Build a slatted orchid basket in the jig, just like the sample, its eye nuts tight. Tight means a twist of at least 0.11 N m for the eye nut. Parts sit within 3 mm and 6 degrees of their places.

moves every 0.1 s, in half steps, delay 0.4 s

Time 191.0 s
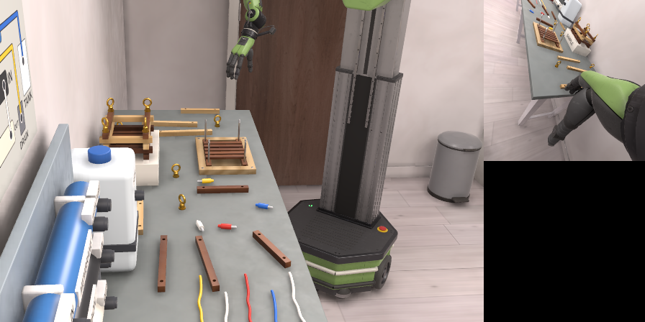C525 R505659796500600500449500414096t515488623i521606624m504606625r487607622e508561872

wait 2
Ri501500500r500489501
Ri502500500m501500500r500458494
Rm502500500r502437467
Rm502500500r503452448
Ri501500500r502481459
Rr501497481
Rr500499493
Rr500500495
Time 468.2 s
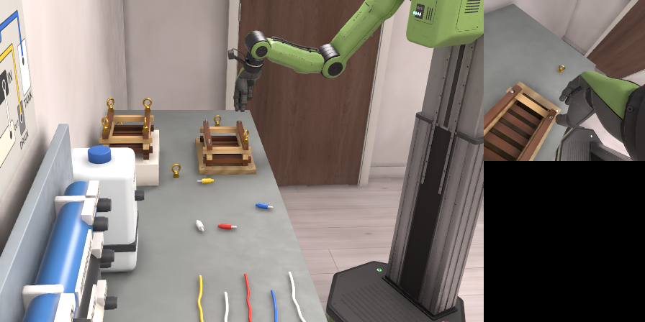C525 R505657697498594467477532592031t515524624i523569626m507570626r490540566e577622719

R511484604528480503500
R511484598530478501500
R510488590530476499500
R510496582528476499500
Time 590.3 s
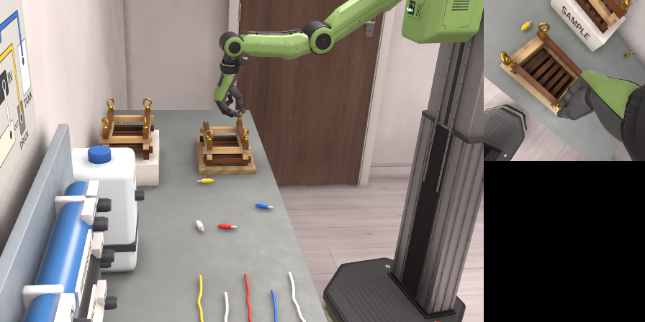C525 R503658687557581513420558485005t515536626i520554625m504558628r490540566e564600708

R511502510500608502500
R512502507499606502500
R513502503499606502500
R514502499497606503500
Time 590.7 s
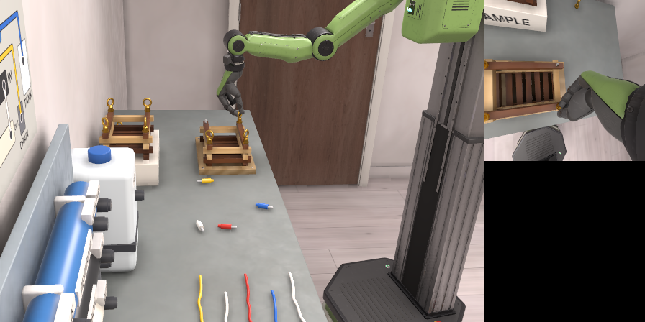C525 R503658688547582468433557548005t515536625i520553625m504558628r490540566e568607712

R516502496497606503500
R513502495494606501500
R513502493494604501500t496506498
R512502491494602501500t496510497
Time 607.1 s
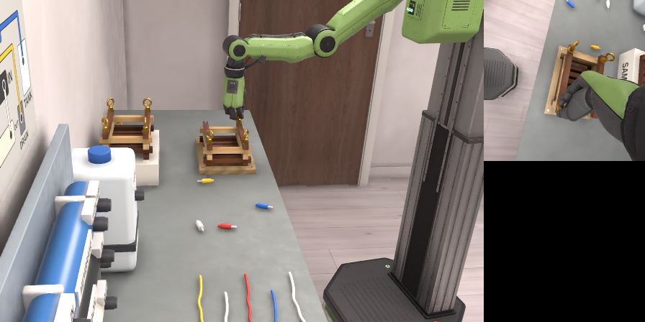C525 R505659686520581555473558424007t516535626i521556626m503557628r490540566e566601703

R496502517503596497500
R499502513503568497500
R500500510501538498500
hold
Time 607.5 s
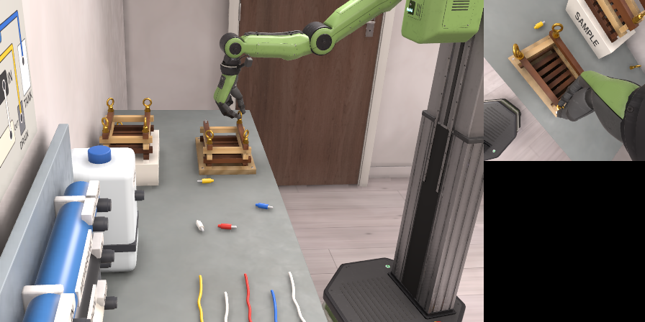C525 R504659686554581521423558473007t515535626i521556626m503557628r490540566e564600707

hold
hold
Rt499503499i500497499m500495498
Rt500499500i500499500m500499500
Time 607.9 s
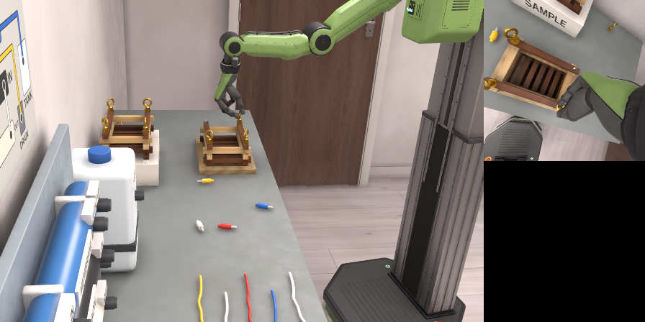C525 R503659687559581497420559508007t515535626i521556626m503557628r490540566e564601709

R503500503500504498500t500499500i500502500m500502500
R504500501500506498500t500498500i499503500m500504500
R504500501500504500500t500497500i499504500m499505500
R502500500t500494499i500508499m500507499
Rt499494499i501509499m502508498
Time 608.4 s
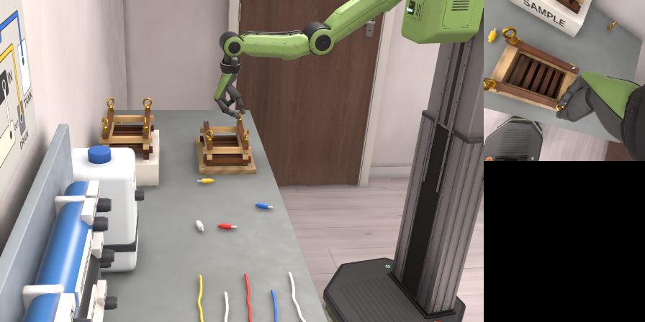C525 R503659687559581497420559508009t516533626i522556627m503557628r490540566e564601710

Rt499497499i502506499m503505498
Ri502502500m502501499
hold
Rt501514499i499493500m498491500
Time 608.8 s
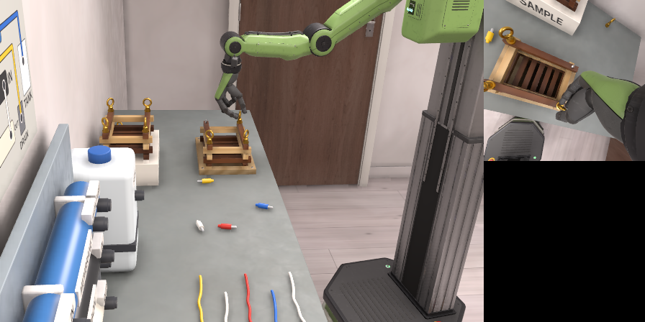C525 R503659687559581495420559511020t516529625i521563626m503564627r490540566e565602710

Rm498491500
Rt501511499i499493500m499490499
Rt501510499i499493500m500492498
Rt501514497m501488496
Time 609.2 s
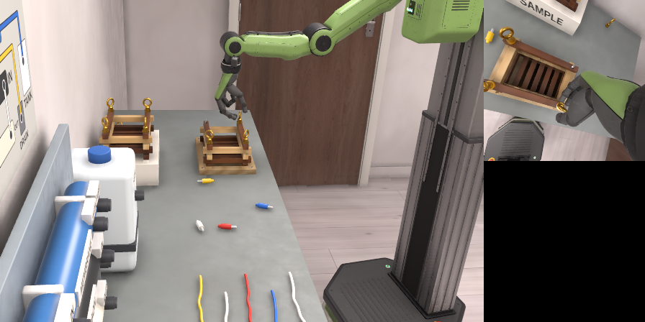C525 R503659687559581495420559510024t515527625i523566626m505566626r490540566e565602710

Rt502519494i499494499m501488495
Rt502523491i499492498
Rt501524491i499492497
Rt500525490
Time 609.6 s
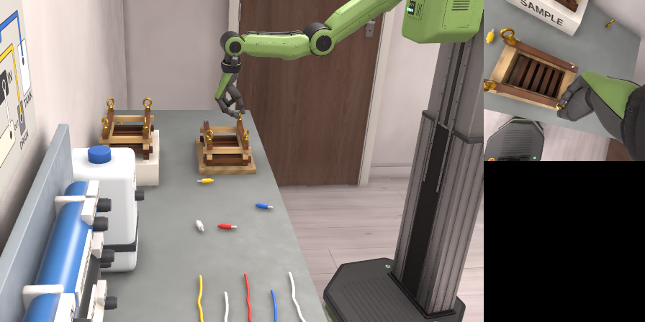C525 R503659687559581495420559510007t516536626i521558626m503558626r490540566e565602710

Rt500526490i500493498
hold
hold
hold
R500504502501520498500
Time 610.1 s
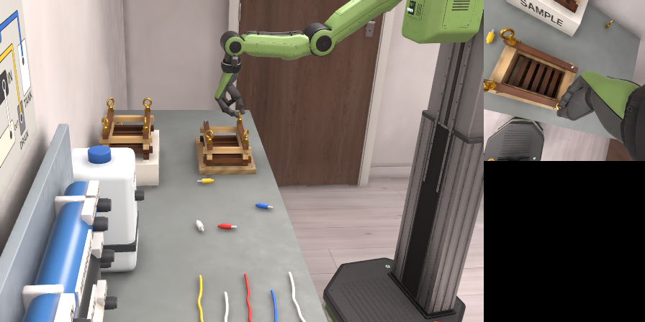C525 R503658687559581495420559510005t516537625i521556626m504558626r490540566e565602710

R499504504502544500500
R499504506502568501500
R502504508500584502500
R502504510500592502500
R504504507500594502500
R505504505500584502500
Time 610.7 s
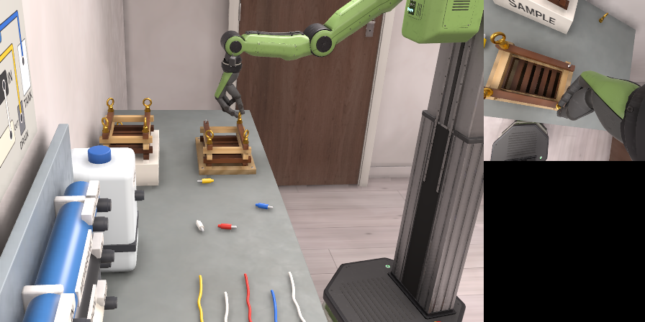C525 R503658687557581487422558522005t516536626i521555626m504558626r490540566e565603711

R505504505499574502500t498510495
R505504503499568502500t500515493i500496499
R506504501498568500500t501519491i500499500
R507502496498568500500t504529487i500498499
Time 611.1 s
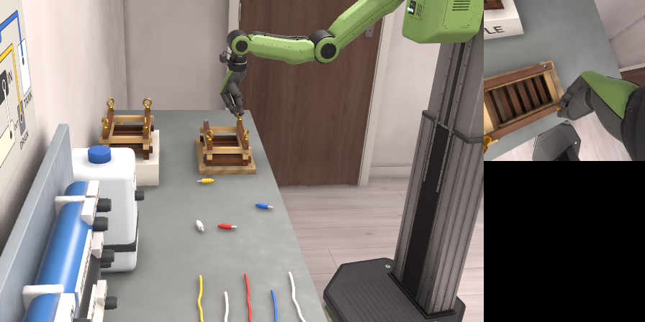C525 R503658688536583457449556565005t515536626i521554626m504558626r490540566e570609714

R509502494498566500500t507536484
R507502494498556500500t508533486
R505506495498544500500
R505510495498534500500
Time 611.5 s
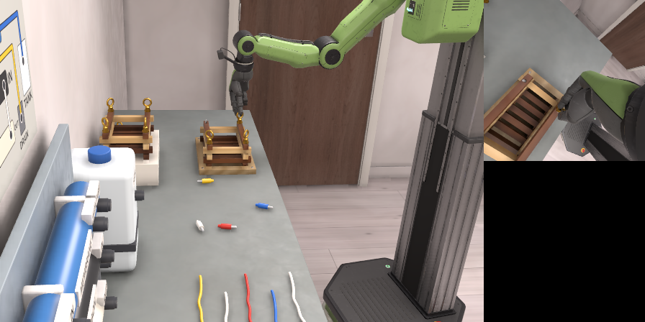C525 R503659690509583445485556581008t511531625i521550625m504557625r490540566e574614715

R505514495498526499500
R504514493500516498500
hold
R502514491
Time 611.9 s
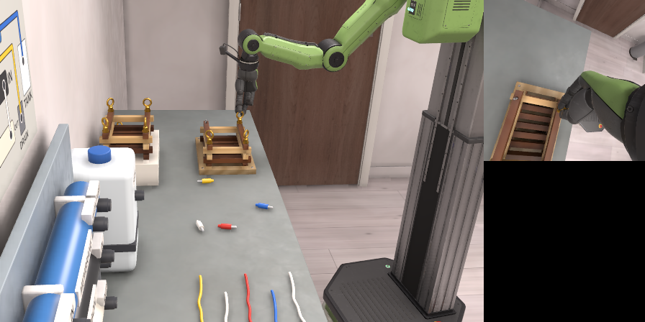C525 R503657690485582445517557580004t512537623i521548624m504563628r490540566e577616715

hold
Rt504519491m500488495
Rt501507498i500499500m500496499
Rt500499500i500501500m500501500
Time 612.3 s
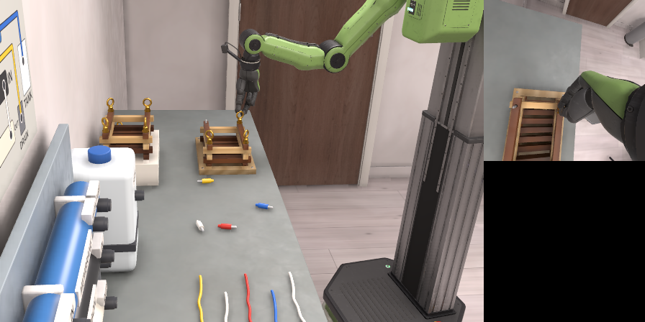C525 R503657690478581446526558577001t514540622i521550624m504563628r490540566e578617714

Rt500498500i500502500m500502500
Rt500497500i500504500m500503500
Rt499496500i500505500m499504499
Rt498489501i500512501m501505498
Rt497486502i501512501m501504498
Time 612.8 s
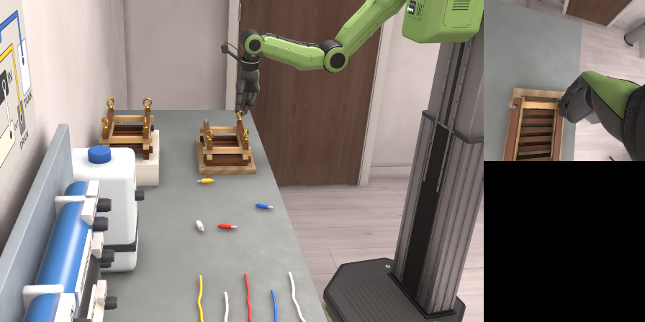C525 R503657690478581446526558577003t515539623i521550624m504564628r490540566e578617714

Rt497488502i502509501m503499499
Rt499495501m502497499
Rt501502500
R500500500500500500500t501504500m500498500
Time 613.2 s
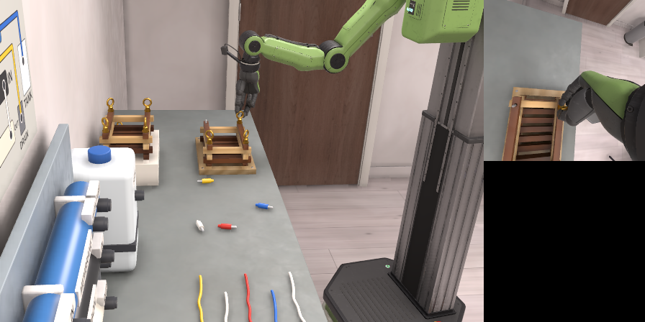C525 R504658689478581446527558577019t516531623i521560625m504569626r490540566e578617714

Ri501500500m500499500
hold
hold
hold
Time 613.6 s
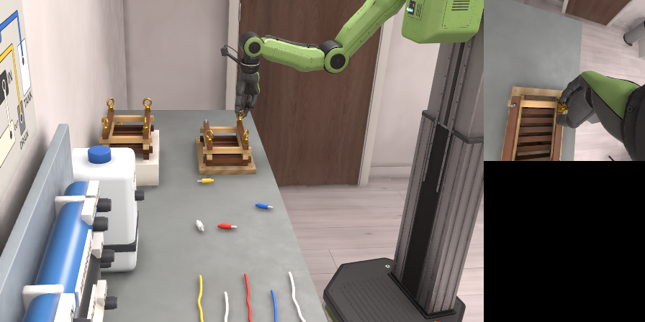C525 R504659689479581446527558577027t514525624i523566626m506567625r490540566e578617714

R500498500500498500500
R500498500502480500500
R498498499502458500500
R495500497501446498500
R493500498501446498500
R494500499501446498500
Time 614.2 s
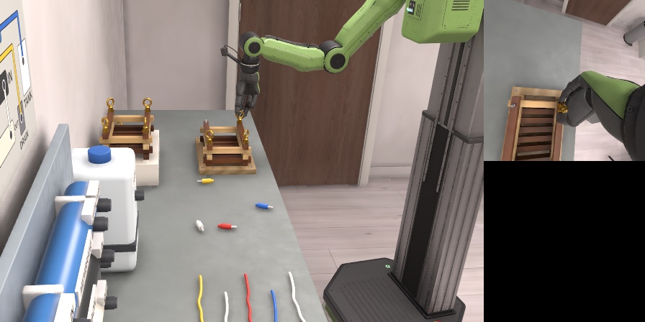C525 R504659689479581446526558577024t515527624i524566626m506567625r490540566e578617714

R495500497501446498500
R495500497501444498500
R495500497501446498500
R495500497500458500500
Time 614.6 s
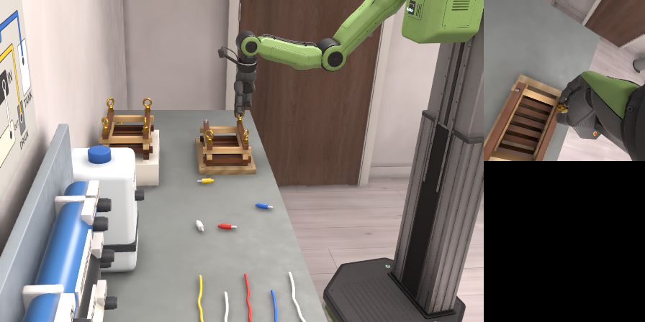C525 R504659688499582443499557582024t515527624i524566626m506567625r490540566e576615714

R497500497500474500500
R500500498500488500500
R500498500500496500500
hold
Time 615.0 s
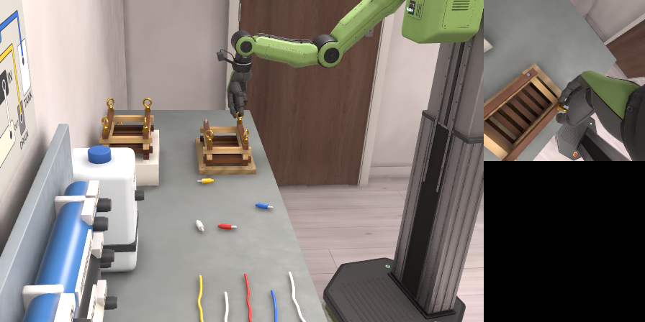C525 R504659688523583449468556576024t515527624i524566626m506567625r490540566e572612714

hold
Rt501504500i497495500m498494500
Rt502514500i497493500m498491500
Ri498493500m499490499
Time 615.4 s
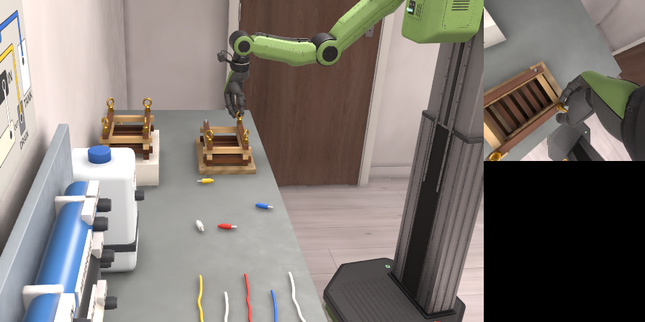C525 R503659688530582452459557572024t515527624i524566626m506567625r490540566e571611714

Rt501509499i500493499m500491498
Rt500511497
Rt501515495i500495499m500489496
Rt501520493i499493499m500487495
Rt501523491i499493499m501487493
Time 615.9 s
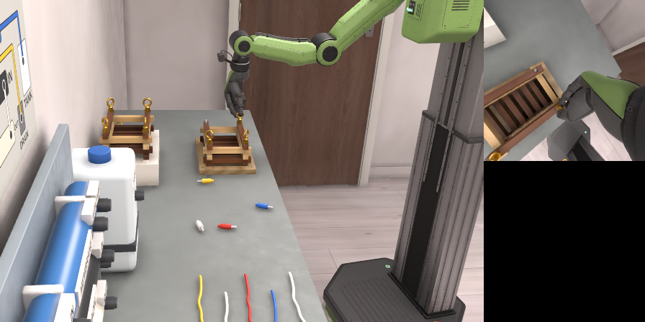C525 R503659688530582452459557572009t516535625i521560626m504558625r490540566e571611714

Rt501526490i499493499m501486492
Rt500529489i499492498m501486492
Rt500532487i499492497m501486492
hold
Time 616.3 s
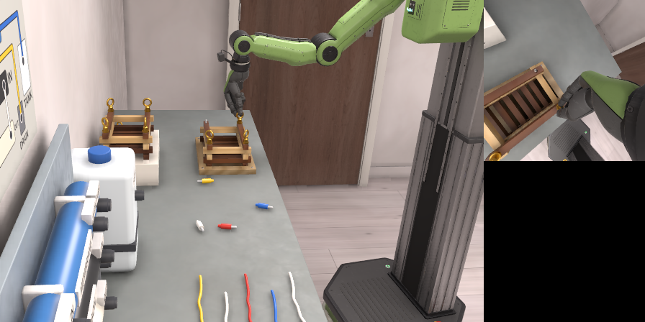C525 R503659688529583452459556572005t516536625i521555626m503556626r490540566e571611714

R503502497
R503502497500508498500
R506502499500520500500
R508502500498540500500
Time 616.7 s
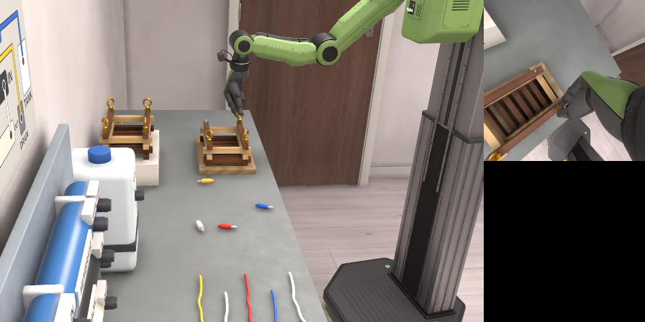C525 R503659688529583452459556572004t516536626i520554626m501555624r490540566e571611714

R510502500498558500500t497508497i501501500
R510502500498556500500t498513494i503504500
R510502498498546500500t500520491i504507501
R507500494498534500500t501526489i501502500m503489495
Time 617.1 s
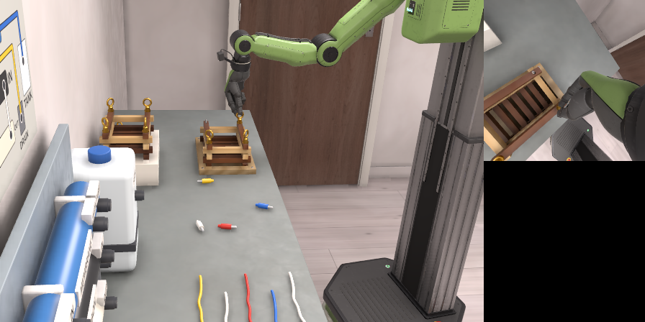C525 R503658689524583449465556575004t515536626i520554626m500555624r490540566e572611714

R506500492498526500500t504535484i499498499
R506502492498516500500t505536484
R504504493
hold
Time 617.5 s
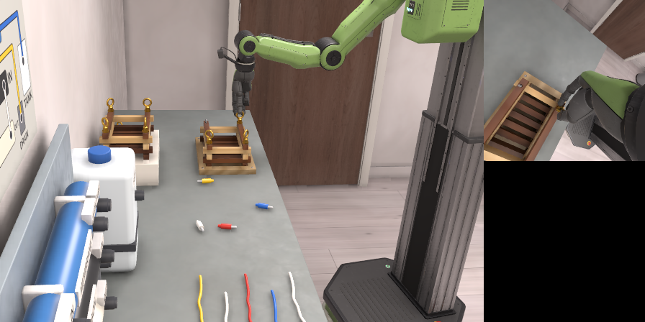C525 R503659690503583444493556582011t513531625i523558626m501554624r490540566e575614715

hold
Rt503525490i499499500m503488495
Rt501508497i500499500m501496498
Rt500499500i500501500m500501500
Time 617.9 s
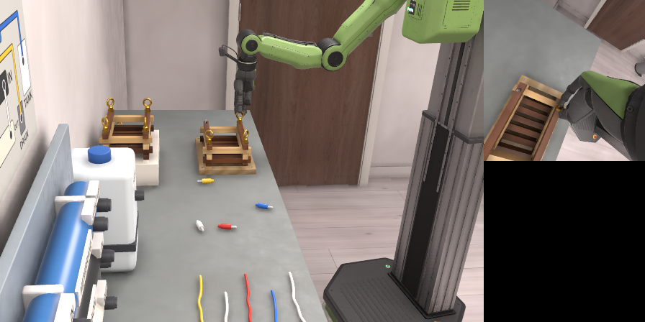C525 R503658689497582443500557582007t512535624i522555625m499559626r490540566e576615715

Rt500498500i500503500m499502500
Rt500497500i500505500m499504500
Rt500497500i500505500m499504500
Rt502494500i501508500m502507500
Rt502496500m505504500
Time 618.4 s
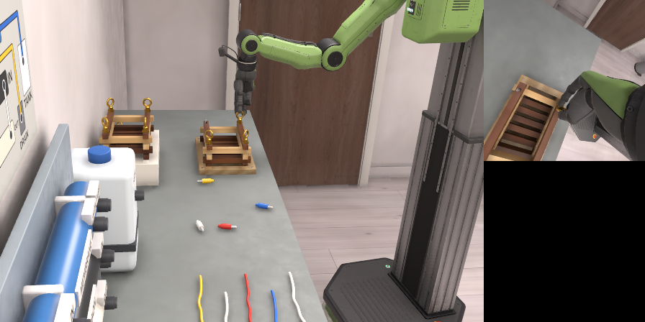C525 R504658689498582443500557582010t512533624i522555625m499560626r490540566e576615715

Rt502498500i502505501m506502500
hold
Ri501501500m503499499
Rm502499500
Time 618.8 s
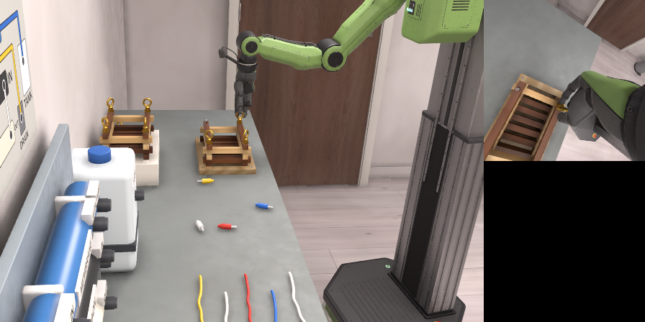C525 R504659689498582443501557582022t513528624i522563625m500566626r490540566e576615714

hold
hold
R500476500t501497500i500503500m500503500
R500450500
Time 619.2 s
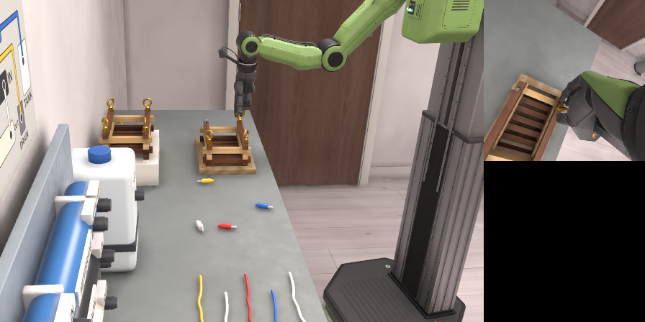C525 R504659689498582443501557582024t514527624i524566625m506566625r490540566e576615714

R498430500499498506500t500498500
R496426501499494513500
R490438502498486519500
R486458501499476521500
R482474502501470520500
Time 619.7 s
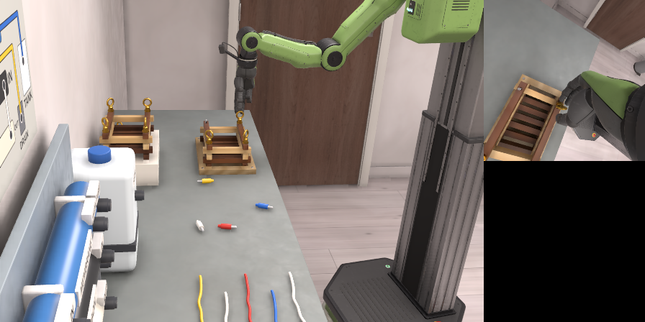C525 R504654689498582443501557582029t515525624i524569625m506568626r490540566e575615714

R478480503503468520500
R479484505505468519500
R479486507506468517500
R479490507508468517500
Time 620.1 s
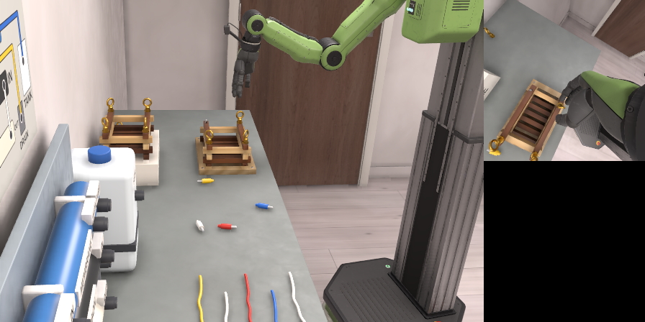C525 R502641689494581442485557581030t515524624i524569625m506569626r490540566e575615716

R477490508510468516500
R478492510512468514500
R476492510512468514500
R476494512513468513500
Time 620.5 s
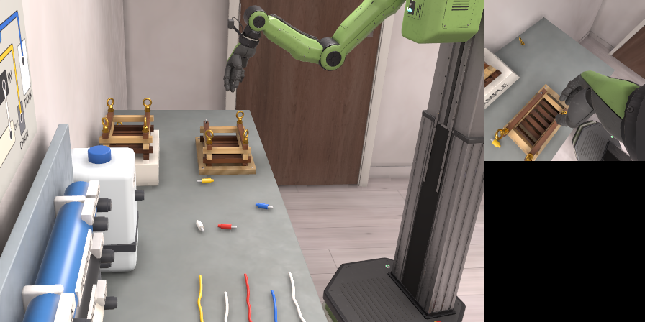C525 R497637690496582443459551576030t515524624i524569625m506569626r490540566e575615718

R478494511513468513500
R479494513515470513500
R477494514515470513500
R477496514517470512500
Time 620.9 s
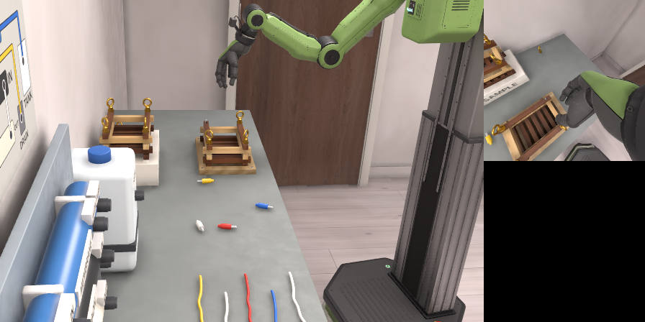C525 R493636692500586449437539567030t515524624i524569625m506569626r490540566e574614720

R477496516517470512500
R477496516517470512500
R477494516519470512500
R478494518519472512500
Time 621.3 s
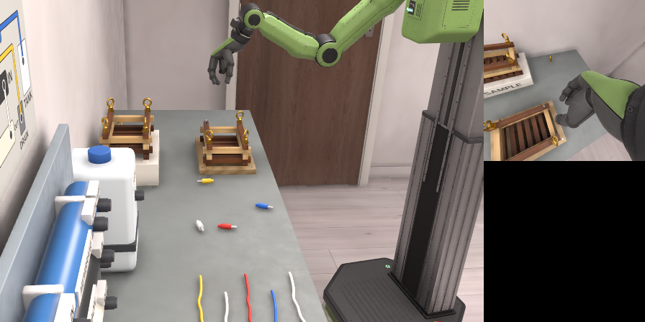C525 R488635696502591459420526554030t515524624i524569625m506569626r490540566e573613721

R476492518520472514500
R476494520522472513500
R476494520521472511500
R476492520521474511500
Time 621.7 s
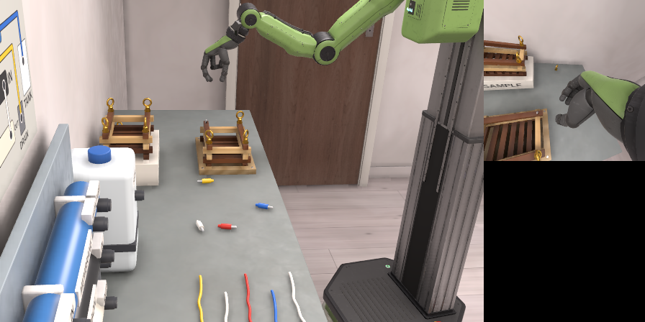C525 R483634699502596473408512537030t515524624i524569625m506569626r490540566e571612723

R478492520521474511500
R480492519521476511500
R483494516519480510500
R490496511
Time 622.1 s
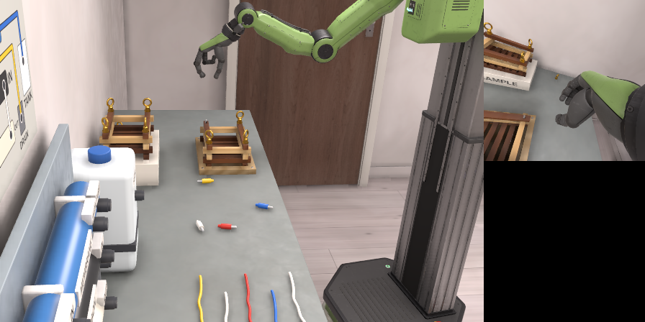C525 R477633704497599488402499517030t515524624i524569625m506569626r490540566e570611725

R497498503502496501500
hold
R500500498500500500500
R500500500
